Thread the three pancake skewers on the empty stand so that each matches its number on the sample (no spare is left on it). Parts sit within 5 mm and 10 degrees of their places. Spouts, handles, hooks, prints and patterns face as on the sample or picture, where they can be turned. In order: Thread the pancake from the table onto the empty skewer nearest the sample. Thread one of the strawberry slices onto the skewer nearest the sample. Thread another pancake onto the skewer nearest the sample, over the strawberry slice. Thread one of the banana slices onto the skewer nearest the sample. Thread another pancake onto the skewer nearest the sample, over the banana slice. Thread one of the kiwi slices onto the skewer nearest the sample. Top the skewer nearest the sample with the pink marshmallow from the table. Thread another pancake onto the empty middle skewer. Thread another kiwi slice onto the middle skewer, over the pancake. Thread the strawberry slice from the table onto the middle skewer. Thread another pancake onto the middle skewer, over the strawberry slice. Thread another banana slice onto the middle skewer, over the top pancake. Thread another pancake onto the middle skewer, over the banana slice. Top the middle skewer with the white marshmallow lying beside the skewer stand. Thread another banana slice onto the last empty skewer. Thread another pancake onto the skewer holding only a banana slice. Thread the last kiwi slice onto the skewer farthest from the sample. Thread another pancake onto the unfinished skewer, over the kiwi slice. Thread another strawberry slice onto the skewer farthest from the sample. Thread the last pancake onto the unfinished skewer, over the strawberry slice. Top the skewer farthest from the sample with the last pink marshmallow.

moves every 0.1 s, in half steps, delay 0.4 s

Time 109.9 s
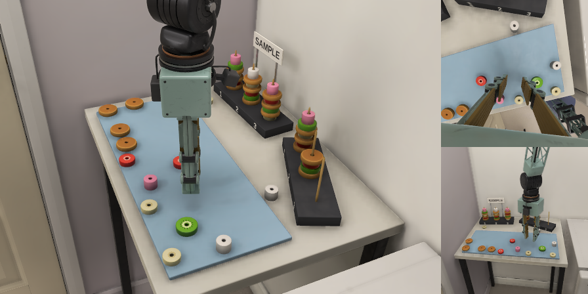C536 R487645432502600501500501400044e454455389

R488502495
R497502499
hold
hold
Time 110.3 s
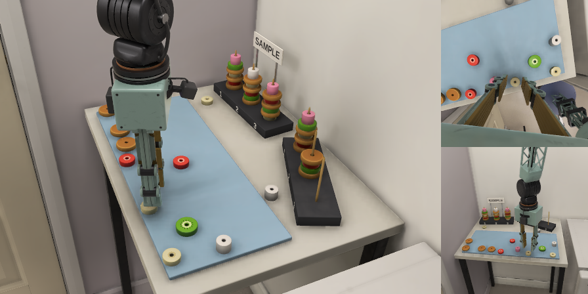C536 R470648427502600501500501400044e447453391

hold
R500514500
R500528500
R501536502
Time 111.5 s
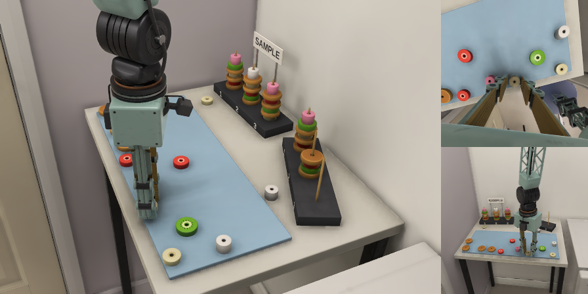C536 R469655426500600500500500400034e450459396

R503480501
R510458502
R534442510
R562446520
R586454528
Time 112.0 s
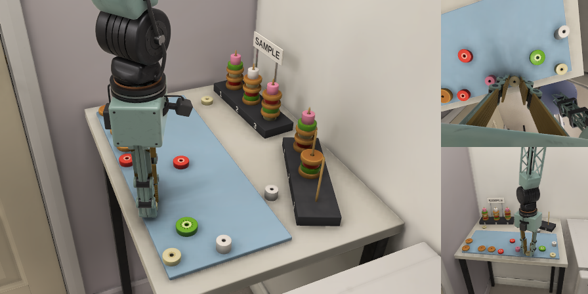C536 R469655426500600500500500400032e450458396

R595460528
R599466531
R599468531
R597468532
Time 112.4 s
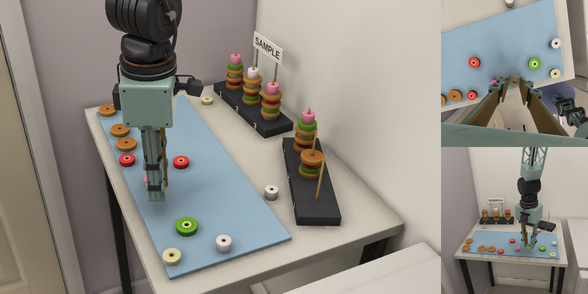C536 R476645428500600500500500400032e449452389

R597466532
R599466531
R598466529
R598468531
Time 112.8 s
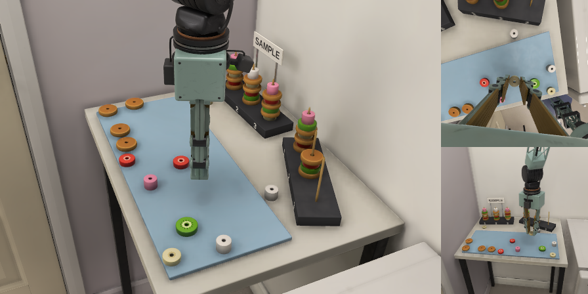C536 R496637435499600499500499400032e457453385

R597468532
R597470532
R599474531
R593484529
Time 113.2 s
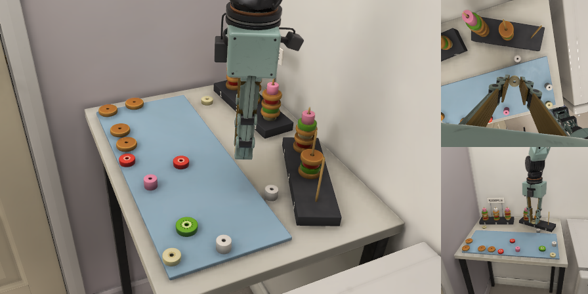C536 R517630441499600499500499400032e465457383

R582494526
R559500519
R536502513
R514502506
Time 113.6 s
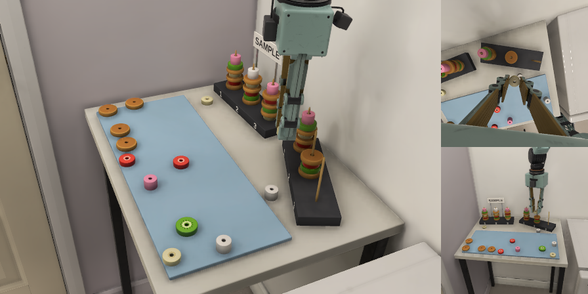C536 R537623448499600499500499400032e474464382

hold
hold
hold
hold
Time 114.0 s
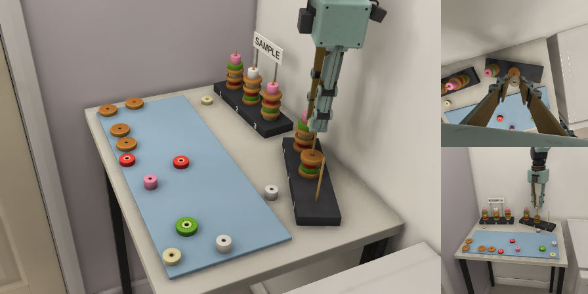C536 R551622452499600499500499400032e481472384

R500512500
R500520500
R498524501
R498518501500500500508
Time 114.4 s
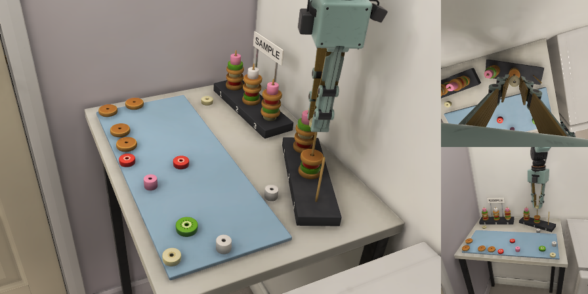C536 R551622452500600500500500400032e480472384

R500510500
hold
hold
R500496500
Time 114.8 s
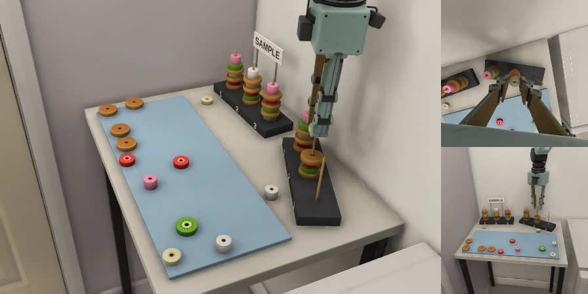C536 R551625452500600500500500400032e481474385

R500478500
R500460500500500500474
R500462500
R500482500
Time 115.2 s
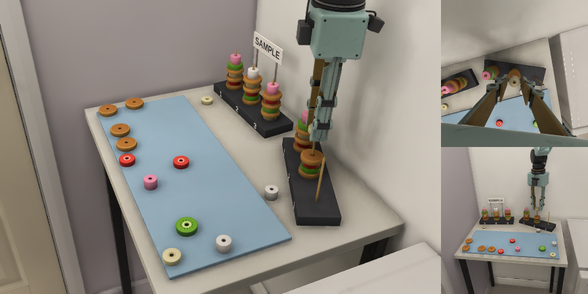C536 R551627452500600500500500400040e482474385

hold
R500498500
hold
hold
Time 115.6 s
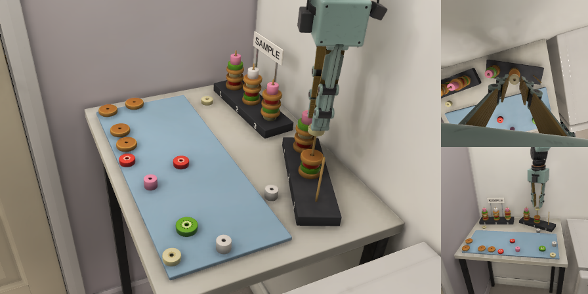C536 R551620452500600500500500400027e480471383

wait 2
R500514500
R500530500
R500548500
R500556500
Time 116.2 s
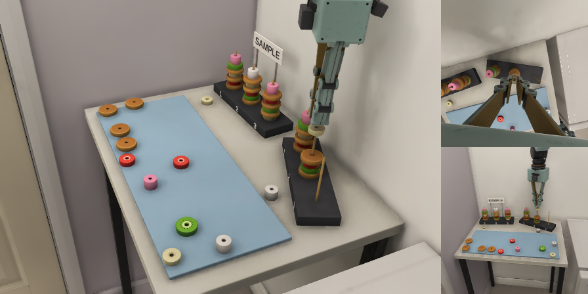C536 R551620452500600500500500400014e480471383

R500560500
R500560500
R500546500
R500528500
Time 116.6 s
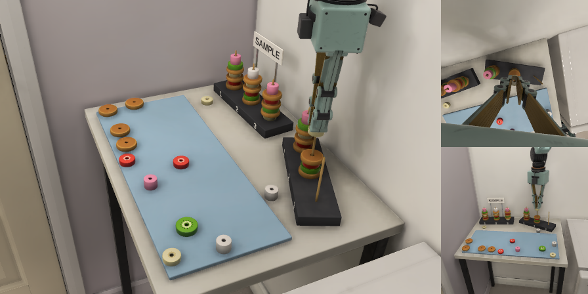C536 R551625452500600500500500400014e481474385

R500512500
hold
hold
R479490499
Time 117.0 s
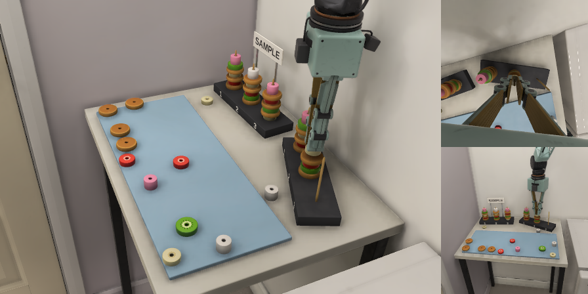C536 R551636452500600499500499400014e484480387

R456480502500502500500
R426482508500506500500
R406494518500510500540
R395508524498516501540
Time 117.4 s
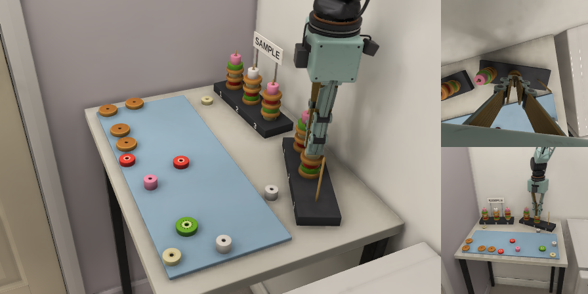C536 R551638452500600500500500400014e484480388

R394510529498520501540
R395516531499522503540
R395516531499524503540
R394514529499524503540
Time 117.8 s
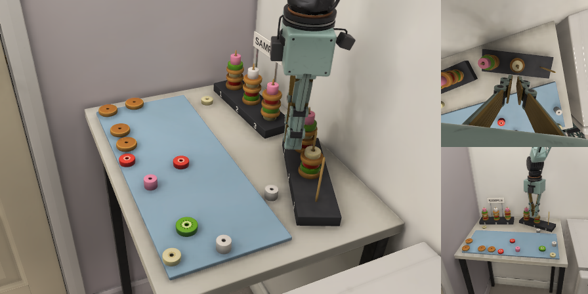C536 R537636454500600500496500400014e476473389

R395516531501524502540
R394516529501524502529
R394516529499524503500
R393516532500524504500
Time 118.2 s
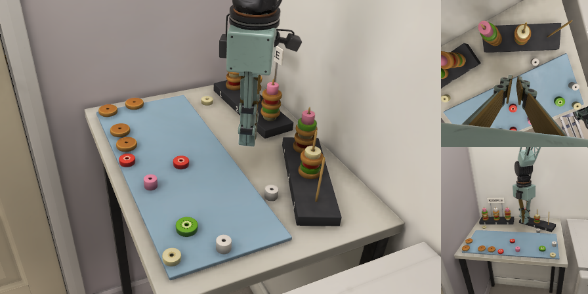C536 R515638460501600500480500402017e464469395

R395516531502522504500
R395514528501522502500
R395514531501524502500
R396516530500524504500
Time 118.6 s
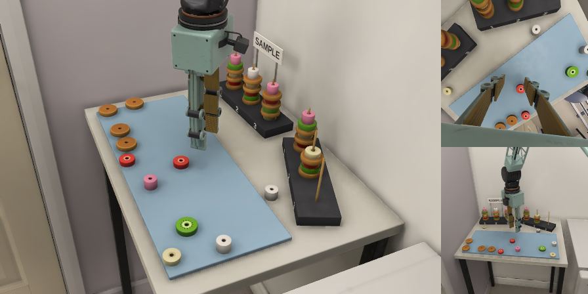C536 R492642466502600500462500407059e452466402

R400514528500520504500
R416512524501512502500
R436510519501506502500
R464506509
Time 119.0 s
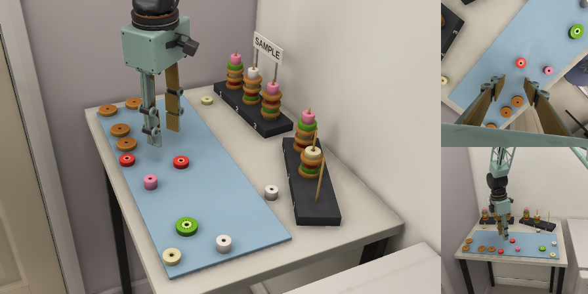C536 R469645473502600500447501415058e438466408

R487502505
hold
R500500500
hold
